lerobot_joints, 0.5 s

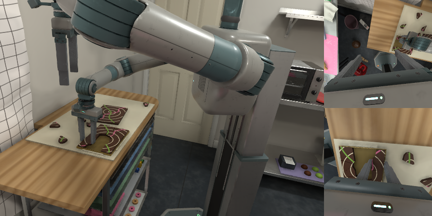R joints 62 31 -80 100 65 -89 3, 576 -134 32, 0 0 -100, 90 -43 0, 46. L joints 109 28 -88 97 108 -98 71, 586 105 413, 0 0 -100, 0 -100 0, 128. Torso joints 802. Base. Camera 421 842 634, -17 -90 -40, -99 14 10
{"right_j1.pos": 62.2, "right_j2.pos": 30.9, "right_j3.pos": -80.4, "right_j4.pos": 100.0, "right_j5.pos": 65.3, "right_j6.pos": -88.9, "right_j7.pos": 2.8, "right_grip.pos": 36, "left_j1.pos": 109.0, "left_j2.pos": 27.6, "left_j3.pos": -88.3, "left_j4.pos": 97.2, "left_j5.pos": 108.0, "left_j6.pos": -98.1, "left_j7.pos": 71.2, "left_grip.pos": 100, "t1.pos": 801.9, "forward.pos": 0.0, "left.pos": 0.0, "turn_left.pos": 0.0}

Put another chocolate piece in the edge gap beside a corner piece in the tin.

{"right_j1.pos": 62.2, "right_j2.pos": 30.8, "right_j3.pos": -80.4, "right_j4.pos": 99.8, "right_j5.pos": 65.4, "right_j6.pos": -88.9, "right_j7.pos": 2.7, "right_grip.pos": 48, "left_j1.pos": 109.0, "left_j2.pos": 27.6, "left_j3.pos": -88.3, "left_j4.pos": 97.2, "left_j5.pos": 108.0, "left_j6.pos": -98.1, "left_j7.pos": 71.2, "left_grip.pos": 100, "t1.pos": 801.9, "forward.pos": 0.0, "left.pos": 0.0, "turn_left.pos": 0.0}
